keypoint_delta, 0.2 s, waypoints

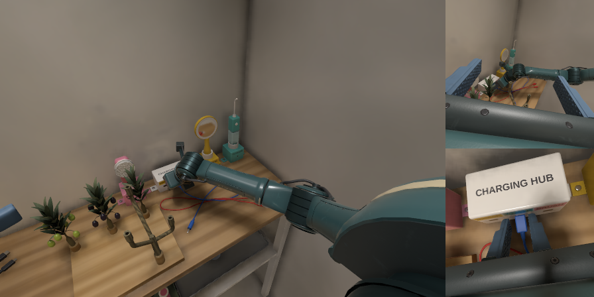R -155 547 537, -35 79 50, 83 1 56, 27. L -279 192 170, 53 7 84, 84 4 -53, 110. Base. Head -32 37. Camera 585, 0 60 80, 100 0 0

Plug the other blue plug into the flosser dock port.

R513486500477502465487502499 L500500500 B500500500
